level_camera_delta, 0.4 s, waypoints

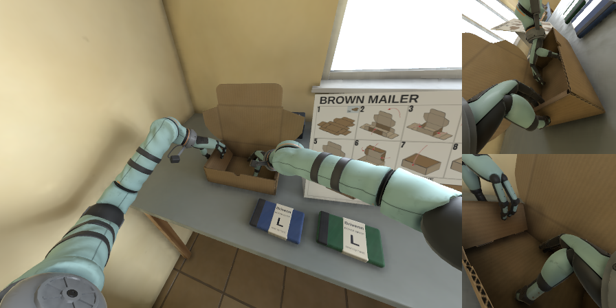R 20 445 423, -47 88 6, 0 -7 100, 81, tips 13 -9 102, 18 88 105, 3 90 105. L -108 403 462, 13 97 21, -98 16 -13, 26, tips 11 -24 104, 18 -60 107, 3 -65 104. Base. Head 29 28. Camera 460, -8 65 76, 99 12 0

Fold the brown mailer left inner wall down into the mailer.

R500516499495500500490t496503500i500501499m493490502 L502514502513494517513t502506501i500490500m500489500 B500500500
